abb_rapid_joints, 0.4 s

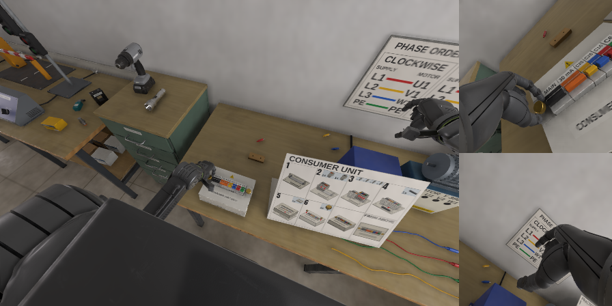R joints 73 69 -71 119 32 -57 64, 583 -273 1193, 46 0 -89, 89 0 46, 42, tips 13 2 104, 13 77 105, 5 37 63, -8 34 56, -18 33 50. L joints -18 18 -6 119 6 -63 16, 392 230 858, 0 0 -100, -100 -1 0, 8, tips 2 -24 105, 23 -50 105, 6 -38 58, -8 -34 53, -18 -34 47. Torso joints 847. Base. Head 22 55. Camera 119 27 1506, 53 21 -82, 37 -93 0
T_ROB_R: MoveAbsJ [73.1,69.0,-70.8,119.4,31.8,-56.8,63.9], vmax, fine, tool0;
T_ROB_R: g_MoveTo 42.0;
T_ROB_R: Set_thumb [12.9,2.1,104.3];
T_ROB_R: Set_index [12.8,76.7,104.9];
T_ROB_R: Set_middle [5.2,36.8,62.7];
T_ROB_R: Set_ring [-7.9,33.5,55.8];
T_ROB_R: Set_little [-18.1,33.0,50.5];
T_ROB_L: MoveAbsJ [-17.8,18.1,-5.7,119.2,5.8,-62.9,15.8], vmax, fine, tool0;
T_ROB_L: g_MoveTo 7.6;
T_ROB_L: Set_thumb [2.3,-23.9,104.6];
T_ROB_L: Set_index [22.8,-50.5,104.8];
T_ROB_L: Set_middle [5.7,-37.7,58.1];
T_ROB_L: Set_ring [-8.0,-34.3,52.5];
T_ROB_L: Set_little [-18.3,-33.9,47.2];
Set_torso [846.8];
Set_base [0.0,0.0,0.0];
Set_head [21.9,55.0];

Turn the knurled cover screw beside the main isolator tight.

T_ROB_R: g_MoveTo 41.6;
T_ROB_R: Set_thumb [12.9,2.7,104.8];
T_ROB_R: Set_middle [5.2,36.8,62.8];
T_ROB_R: Set_ring [-7.9,33.5,55.9];
T_ROB_R: Set_little [-18.0,33.0,50.6];
T_ROB_L: MoveAbsJ [-17.7,18.1,-5.7,119.2,5.9,-62.8,15.8], vmax, fine, tool0;
T_ROB_L: g_MoveTo 3.3;
T_ROB_L: Set_thumb [14.2,-29.6,102.8];
T_ROB_L: Set_index [13.5,-46.8,103.7];
T_ROB_L: Set_middle [5.7,-37.8,57.4];
T_ROB_L: Set_ring [-8.0,-34.3,52.6];
T_ROB_L: Set_little [-18.2,-33.9,47.3];
